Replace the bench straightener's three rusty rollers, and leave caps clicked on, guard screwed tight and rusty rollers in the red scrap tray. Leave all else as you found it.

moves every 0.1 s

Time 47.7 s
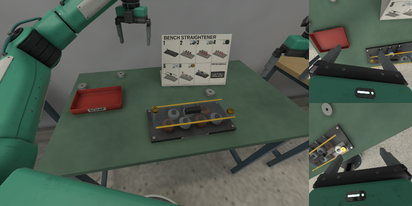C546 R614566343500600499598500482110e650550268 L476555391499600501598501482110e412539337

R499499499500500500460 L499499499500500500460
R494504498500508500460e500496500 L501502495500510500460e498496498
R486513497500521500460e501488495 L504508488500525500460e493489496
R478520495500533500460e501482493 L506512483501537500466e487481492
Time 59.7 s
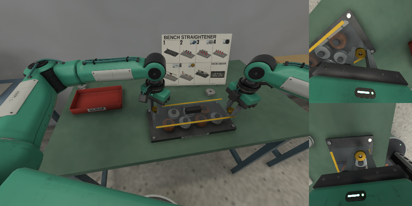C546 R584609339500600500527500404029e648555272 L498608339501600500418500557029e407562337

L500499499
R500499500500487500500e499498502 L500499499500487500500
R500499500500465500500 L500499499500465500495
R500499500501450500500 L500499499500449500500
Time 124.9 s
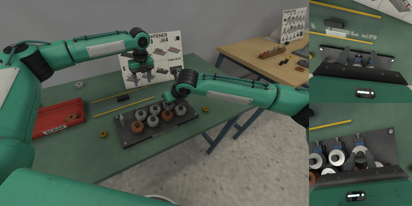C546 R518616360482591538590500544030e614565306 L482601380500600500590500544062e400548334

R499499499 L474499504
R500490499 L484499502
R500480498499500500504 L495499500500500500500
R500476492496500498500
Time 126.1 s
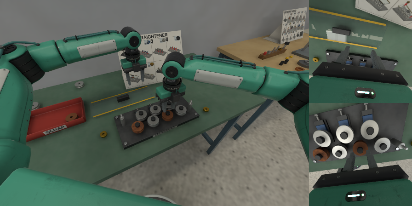C546 R516609343500600500590500544034e603556312 L473601382500600500590500544062e396548332

hold
hold
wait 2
R501500498
hold
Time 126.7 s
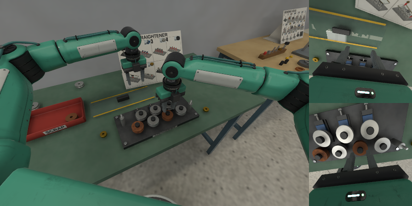C546 R516609343500600500590500544034e603556312 L473601382500600500590500544062e396548332

hold
hold
R500508499500501500500
R499516498
R499519498
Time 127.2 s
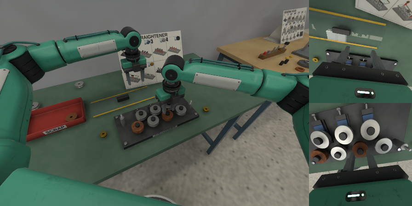C546 R515612343500600500590500544034e603558312 L473601382500600500590500544062e396548332

R500516499
R501510499
hold
hold
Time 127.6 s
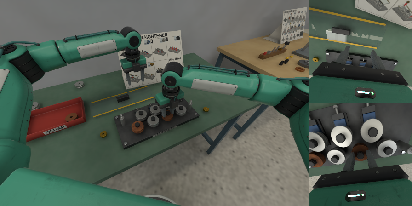C546 R515617342500600500590500544034e603561312 L473601382500600500590500544062e396548331

R500499499500500500474
hold
hold
hold
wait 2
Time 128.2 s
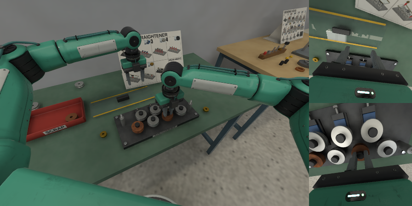C546 R515617342500600499590500544020e602561312 L473601382500600500590500544062e396548332

R500492499
R501483499
R504472499
R510466501 L502499497
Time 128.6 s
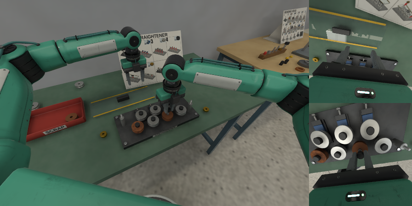C546 R516609343500600500590500544020e603558312 L473601381500600500590500544062e396548331

R524467505 L511501489
R537472508e526484486 L521504479
R547481510 L530507469
R551488511501500500500 L535507464
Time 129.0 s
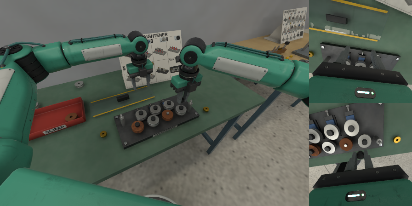C546 R530599346500600500590500544020e613551306 L481603374500600500590500544062e399549333

R551494512 L536508462e519501508
R551498512 L536509462e523502509
R549502511 L536508462e525502509
R547505511 L537508462
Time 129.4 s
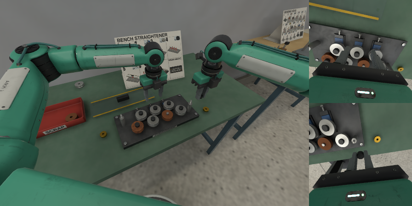C546 R551598352500600500590500544020e626552297 L496607358500600500590500544062e407549337

R538506509 L536508463
R527506506 L533508464
R514504503 L526506470
L519504478
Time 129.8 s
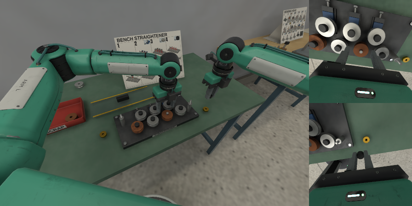C546 R564601355500600500590500544020e631554292 L511611343500600500590500544062e418551340

L510502488
hold
hold
hold
hold
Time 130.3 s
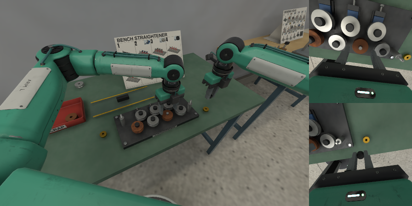C546 R564601355500600500590500544020e631554292 L513611342500600500590500544062e421551340

hold
R499498499
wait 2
R499499499
hold
L499500499
L499506499
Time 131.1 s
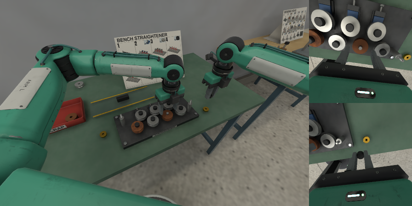C546 R563601355500600500590500544020e631554293 L513611342500600500590500544062e421551340

L499513499
L499517499e501505500
Re499499501 L499517499e502506501
L499514499
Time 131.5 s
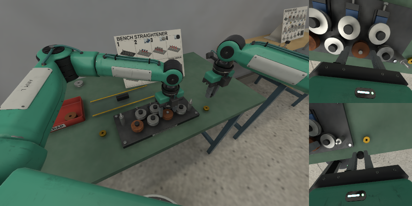C547 R563600355500600500590500544020e631553292 L513617342500600500590500544062e421553340

R499498499 L499512499
L499510499
L500502500
hold
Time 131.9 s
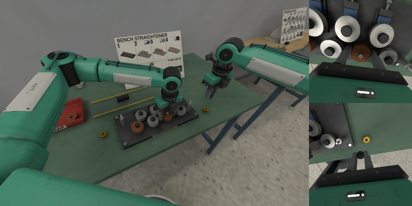C546 R563601355500600500590500544020e631554292 L513622342500600500590500544062e421557341

L499498499501500500478
hold
L499499499500500500500
hold
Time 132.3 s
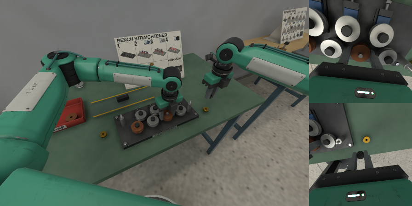C546 R563601355500600500590500544020e631554292 L513622342500600500590500544053e421556341

L500498499
L500491499
L499483499
L499476499
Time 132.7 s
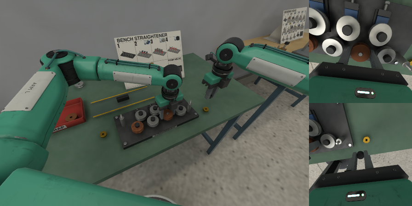C546 R563601355500600500590500544020e631554292 L513619342500600500590500544053e421555340

L500473498
L500475498
L500479499
L499487499
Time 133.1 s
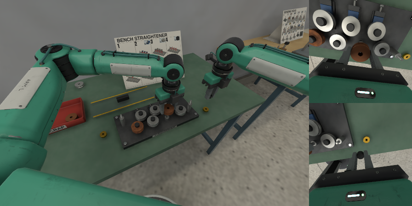C546 R563601355500600500590500544020e631554292 L513610341500600500590500544053e421550340

hold
hold
hold
L484495501
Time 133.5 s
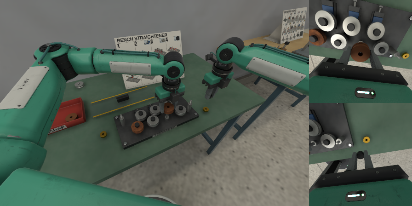C546 R563601355500600500590500544020e631554292 L512608341500600500590500544053e421550340

L468491503e469495493
L454490505e455494488
L447491506
L444493507
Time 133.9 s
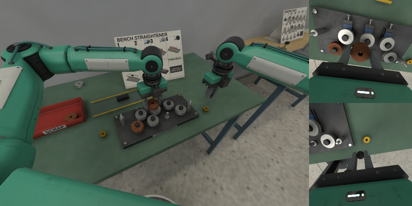C546 R563601355500600500590500544020e632554292 L493604344501600500590499544053e404548335

L444495507
L443498507
L445499506e455501473
L445499506
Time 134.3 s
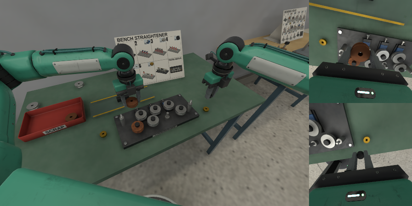C546 R563601355500600500590500544020e632554292 L469604346500600500590500544053e383549324

L444498506
L445499506
L445499507
L445499507e469503466
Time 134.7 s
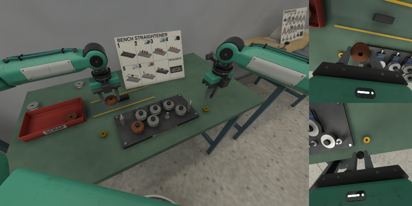C546 R564601355500600500590500544020e632554292 L445605349500600500590500544053e365552309

L446498506e472502466
L445498506500500500500e474503465
L445499506
L445499506
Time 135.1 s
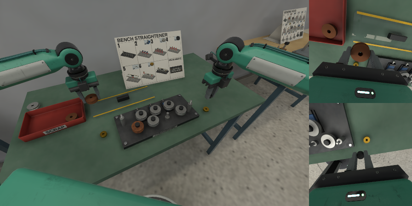C546 R564601355500600500590500544020e632554293 L421605352501600500590500544053e353553292

L446499506
L446499506
L447501505
L449508505
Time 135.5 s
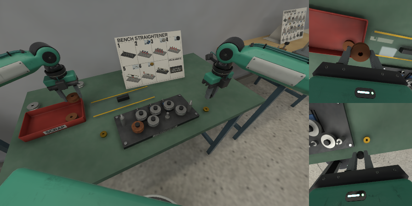C546 R564601355500600500590500544020e632554293 L398606354500600500590500544053e347556279

L453514505
L463516504
L474515502
L488508500
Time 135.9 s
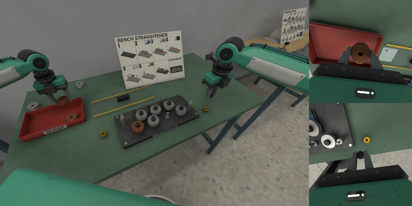C546 R564601355500600500590500544020e632554293 L384613356500600500590500544053e345557273

L497501499
hold
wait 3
L503497499
hold
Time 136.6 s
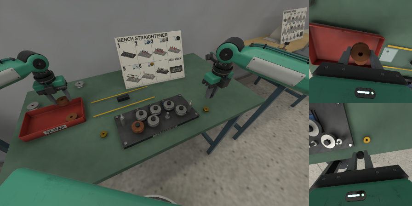C546 R564601355500600500590500544020e632554293 L384614356500600500590500544053e345557272

hold
hold
L498509499
L496522498
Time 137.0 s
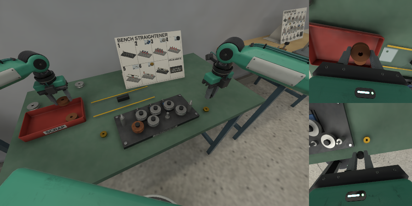C546 R564601355500600500590500544020e632554293 L383615356500600500590500544053e345557273

L496529498
L498530498
L500523499
L501515499
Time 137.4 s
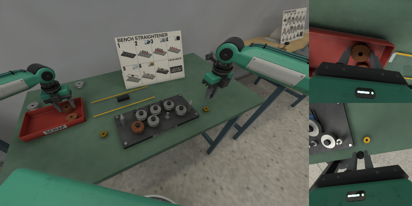C546 R564601355500600500590500544020e632554293 L382628356500600500590500544053e345559273

L501506499
hold
hold
hold
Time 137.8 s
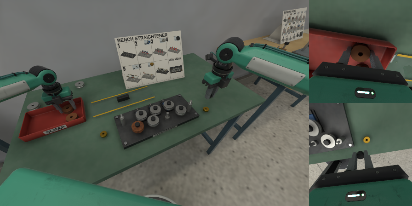C546 R564601355500600500590500544020e632554293 L382630356500600500590500544053e345559273

L501502499501500500514
L501502499501500500511
hold
hold
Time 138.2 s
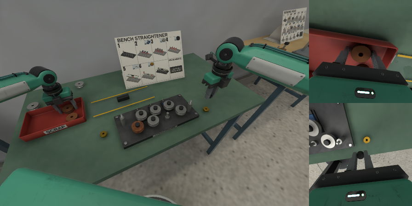C546 R564601355500600500590500544020e632554293 L382630356500600500590500544064e345559273

L501492498
L501479498
L500468501500500500508
L500464506
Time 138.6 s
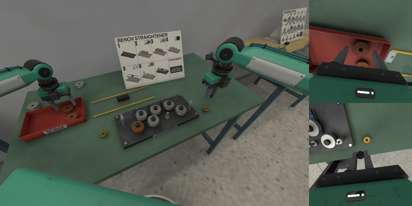C546 R564601355500600500590500544020e632554293 L382621357500600500590500544072e345558272

Re499501500 L498472519e506494518
Re499501500 L495485537e513493533
L493496550500500500500
L492501554
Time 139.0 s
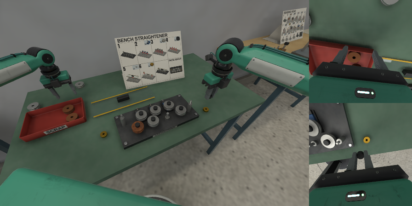C546 R564602355500600500590500544020e632554293 L379616373500600500590500544072e349557284

L492502554
L492502554
Re498501501 L492502554e534499548
L492503553e539499547
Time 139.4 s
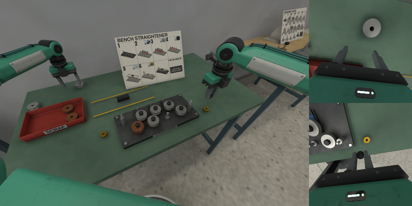C546 R564601355500600500590500544020e632553293 L375617397501600499590500544072e361556303

L493501548
L495501537
L497501523
L499500509
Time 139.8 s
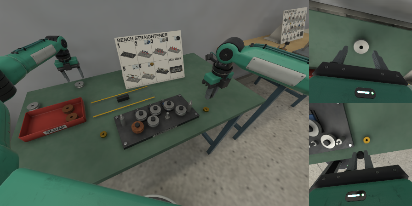C546 R564601355500600500590500544020e632554292 L372619411500600499590500544072e375557318

hold
hold
hold
L503508497501500500500
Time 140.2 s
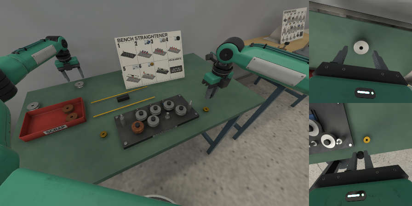C546 R564601355500600500590500544020e632554292 L372619411500600500590500544072e375557318

L505516496
L504519496
L503518497
L502517498
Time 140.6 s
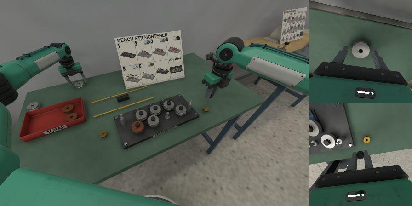C546 R564601355500600500590500544020e632554292 L374628410500600500590500544072e374561317

L501514499
L501508499
hold
hold
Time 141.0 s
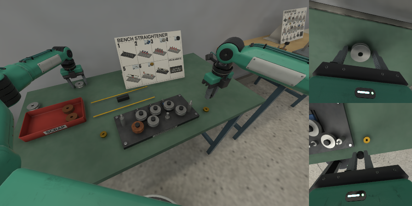C546 R564601355500600500590500544020e632554292 L374631410500600500590500544072e375563318

L500498498500500500468
hold
L501499499
hold
L501497499
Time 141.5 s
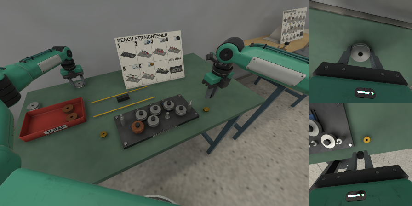C546 R564601355500600500590500544020e632554292 L373631410500600500590499544053e375563318

L501485498e502492503
L501471498
L501463498
L502467498
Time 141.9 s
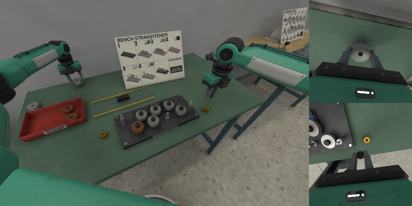C546 R564601355500600500590500544020e632554292 L374622410500600500590500544053e373558317

L501479499
hold
hold
hold
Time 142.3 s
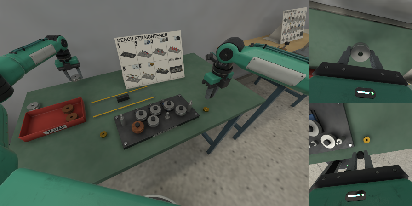C546 R564601355500600500590500544020e632554292 L374618410500600500590500544053e374557317

L512489492
L525480486
L536477480
L544479477e492492492
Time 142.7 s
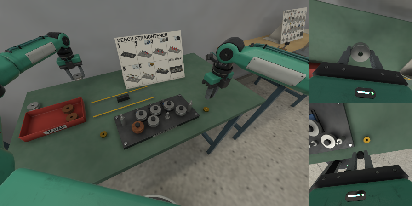C546 R564601355500600500590500544020e632554292 L382612406500600501590500544053e370555313

L548484475e494493494
L549488474e497495497
L550492473e499497499
L550494474e502498502
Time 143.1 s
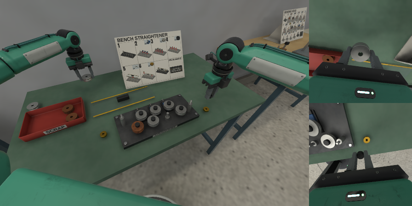C546 R564601355500600500590500544020e632554292 L403607396500600501590500544053e366552310

L550496474e504498504
L550497474e506499506
L550496474e509498509
L550496474e512499512
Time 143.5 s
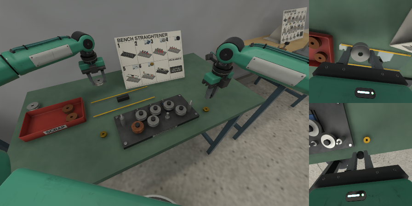C546 R564601355500600500590500544020e632554292 L424607385500600501590499544053e368551311

L551497474e515497514
L550497474
L549496474499500501500
L549496474
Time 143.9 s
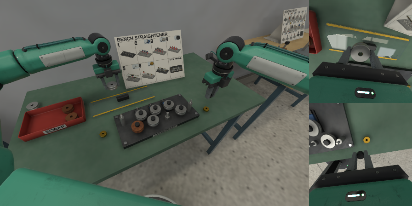C546 R564600355500600500590500544020e632553292 L445605375500600501590500544053e373550317

L550497473500500500500
L549497474e524497518
L550497474e527495519
L550497474e531496520
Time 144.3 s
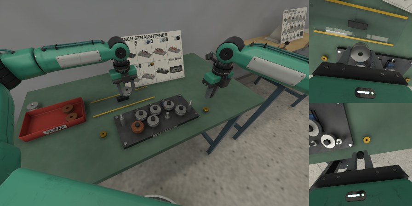C546 R563601355500600500590500544020e632553292 L466605365500600501590500544053e383549324

L549497474e534498520
L549496474e536496519
L549497474
L548497474
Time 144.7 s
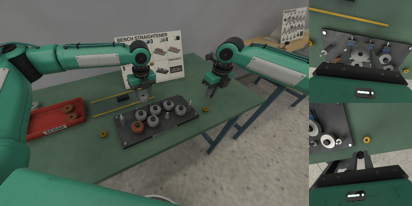C546 R563601355500600500590500544020e632553292 L487605355500600501590500544053e398547332

L547499474
L545501476500500500500
L542504478e540499511
L536508480
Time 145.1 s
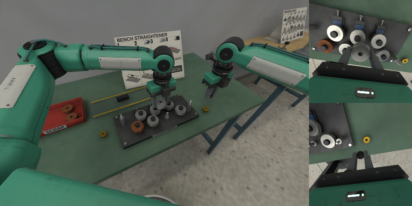C546 R563601355500600500590500544020e631553292 L506606345499600501590500544053e415547339

L524513486
L512516492
L504510497
hold
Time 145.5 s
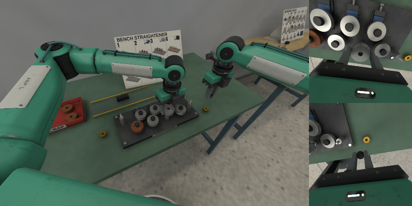C546 R563600355500600500590500544020e631553292 L513611341499600501590500544053e422549340

L499498499
hold
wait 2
L498498499
L497499499
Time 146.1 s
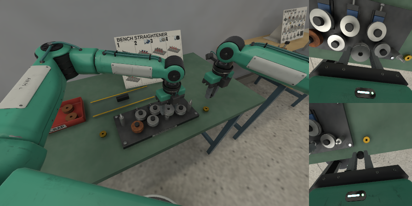C546 R563600355500600500590500544020e631553292 L513612341500600501590500544053e422549340

hold
hold
hold
L500502500
L500506500
